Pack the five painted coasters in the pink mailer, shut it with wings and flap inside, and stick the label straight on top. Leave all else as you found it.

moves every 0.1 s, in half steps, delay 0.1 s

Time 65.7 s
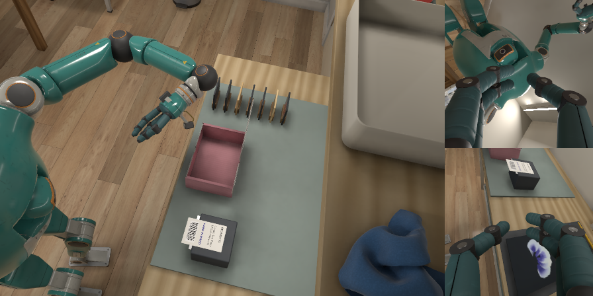C558 R449710249548560564587472460014t500483643i512515645m488515645e357712198 L459692374434534433547448428016t500519645i512486646m488486646e434683452

R478504465495498552500 L529544499573430531500t500499500i500499500m500499500
R485504473497502545500t500493503i500507502m500507502 L528546508567422525500i500496502m500496502
R491502484498500526500 L527546519556416518500t500506503
R498502494499500509500 L522542524544416513500
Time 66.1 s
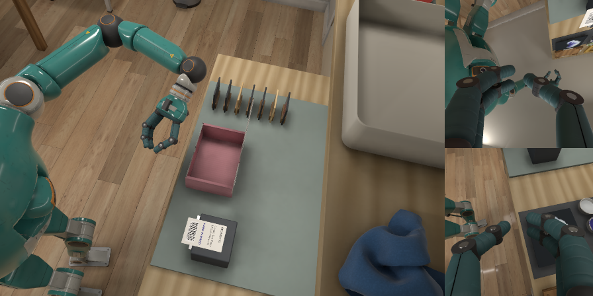C558 R445711243527573563592499461023t500479645i512519647m488519647e362699194 L466703375466559427588493453015t500517645i512485646m488485646e424673459

L517538528530426507500
L513530527519440500500i500499500m500499500
L507516517510466497500
L504504505
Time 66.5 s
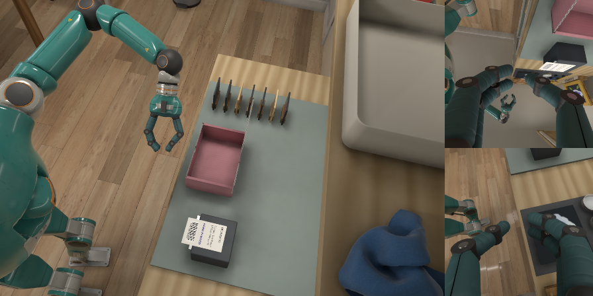C558 R445712243527573563592500461024t500479645i512520647m488520647e362699194 L469709380496571429600499494017t500518645i512484647m488484647e411667465

R500500500 L502500499500498500500
hold
hold
hold
B500502500
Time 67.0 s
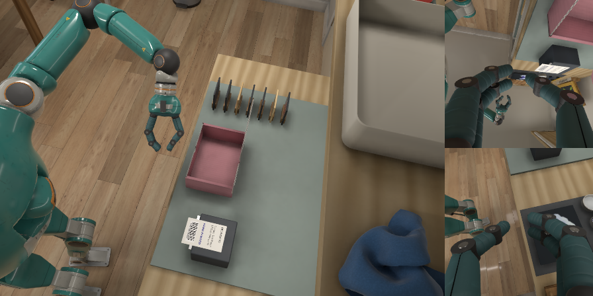C558 R445712243527573563592500461024t500479645i512520647m488520647e362699194 L470709380497571429600499495017t500518645i512483647m488483647e411667466

B501504499
B503507498
B504511497
B504514497
